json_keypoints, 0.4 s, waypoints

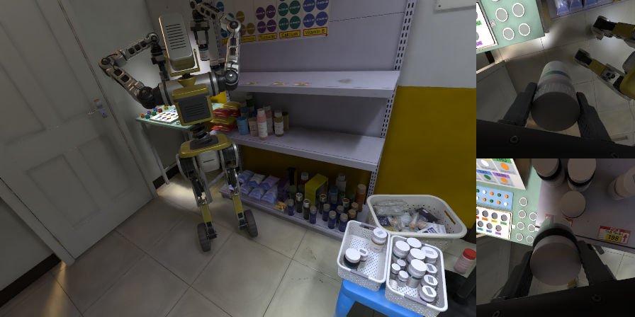R 442 -149 1338, 22 3 -98, -40 -91 -12, 56. L 339 135 1203, 0 0 -100, -96 -27 0, 51. Base. Camera -1194 -20 1448, 84 -11 -53, -23 -96 -15
{"right": {"points": [415.7, -153.5, 1455.0, 457.0, -114.7, 1342.5, 426.3, -184.1, 1333.3]}, "left": {"points": [339.0, 135.0, 1323.2, 305.1, 125.8, 1203.1, 373.8, 144.7, 1203.4]}, "base": [0.0, 0.0, 0.000]}

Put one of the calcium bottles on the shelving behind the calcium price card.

{"right": {"points": [492.4, -158.8, 1429.2, 537.1, -128.3, 1317.0, 499.5, -182.7, 1307.1]}, "left": {"points": [339.0, 135.3, 1324.2, 308.7, 133.7, 1204.1, 370.1, 137.2, 1204.3]}, "base": [0.1, 0.0, 0.000]}
